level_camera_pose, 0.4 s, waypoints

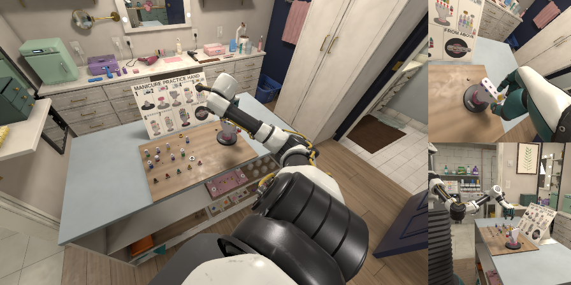R 59 457 616, 2 100 2, 27 -3 96, 15, tips 15 25 124, 15 68 125, 6 43 74, -10 41 66, -21 40 59. Base. Head -48 46. Camera 677, 1 73 68, 100 -1 0
R515614404502600502527497596015t500500500i500500500m500500500r500500500l500500500 B500500500 E500500

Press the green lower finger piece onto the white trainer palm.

R482628391501600501486499599015l500499500 E501500
